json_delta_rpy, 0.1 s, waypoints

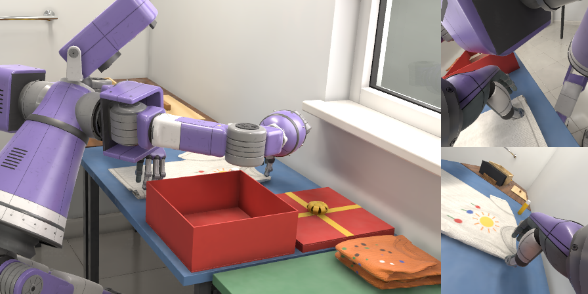R 496 -391 47, 12 17 -98, 63 75 20, 46, tips 15 16 124, 21 78 125, 4 77 125, -12 78 121. L 189 -173 45, -20 7 -98, 56 83 -5, 46, tips 15 -16 124, 21 -77 125, 4 -78 125, -12 -78 122. Base. Camera -1298 -1192 753, 84 44 -32, 48 -87 6

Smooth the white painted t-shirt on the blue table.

{"right": {"position": {"x": 1.7, "y": 1.7, "z": 14.9}, "rotation": {"roll": -0.5, "pitch": 0.4, "yaw": 0.0}, "thumb": {"thumb_x": 0.3, "thumb_y": -0.4, "thumb_z": 0.1}, "index": {"index_x": -0.2, "index_y": 1.5, "index_z": -0.1}, "middle": {"middle_x": -0.1, "middle_y": 0.8, "middle_z": -0.1}, "ring": {"ring_x": -0.2, "ring_y": -0.6, "ring_z": 0.5}}, "left": {"position": {"x": 4.4, "y": 3.2, "z": 10.0}, "rotation": {"roll": -0.6, "pitch": 0.5, "yaw": 0.3}, "grip": 0.49, "thumb": {"thumb_x": -0.2, "thumb_y": 0.8, "thumb_z": 0.1}, "index": {"index_x": 0.2, "index_y": -0.9, "index_z": 0.3}, "middle": {"middle_x": 0.0, "middle_y": 0.2, "middle_z": 0.0}, "ring": {"ring_x": 0.1, "ring_y": 0.5, "ring_z": 0.0}}, "base": {"forward": 0.1, "left": 0.1, "turn_left": 0.0}}
